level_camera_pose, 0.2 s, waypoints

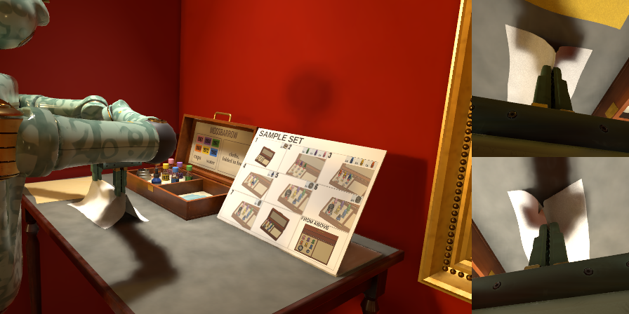R -308 315 1026, 0 100 0, -75 0 -66, 2. L -424 314 1170, 1 100 0, 76 -1 65, 2. Base. Camera 1200, 1 19 98, 100 -5 0
R423579506500600500425500434002 L394579543501600500576499565002 B500500500

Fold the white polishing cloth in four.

R428573506500600500425500434001 L399573543501600500576499566000
